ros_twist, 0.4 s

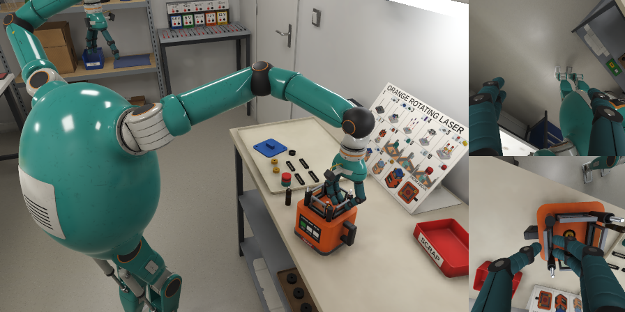R 232 -693 161, 0 0 -100, 32 95 0, 16, tips 0 -17 145, 12 16 147, -12 16 146. L 300 300 391, 0 0 -100, 0 -100 0, 126, tips 0 75 145, 12 -74 147, -12 -74 147. Base. Camera -486 -869 772, 67 49 -55, 57 -82 -3

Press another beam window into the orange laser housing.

right_twist: {linear: {x: 0.000, y: 0.000, z: 0.000}, angular: {x: 0.00, y: 0.00, z: 0.00}}
right_gripper: {position: 0.006}
right_thumb: {thumb_x: 0.000, thumb_y: 0.013, thumb_z: 0.000}
right_index: {index_x: 0.000, index_y: -0.015, index_z: 0.000}
right_middle: {middle_x: 0.000, middle_y: -0.010, middle_z: 0.000}
left_twist: {linear: {x: 0.000, y: 0.000, z: 0.000}, angular: {x: 0.00, y: 0.00, z: 0.00}}
left_gripper: {position: 0.126}
left_thumb: {thumb_x: 0.000, thumb_y: 0.000, thumb_z: 0.000}
left_index: {index_x: 0.000, index_y: 0.000, index_z: 0.000}
left_middle: {middle_x: 0.000, middle_y: 0.000, middle_z: 0.000}
cmd_vel: {linear: {x: 0.000, y: 0.000}, angular: {z: 0.000}}
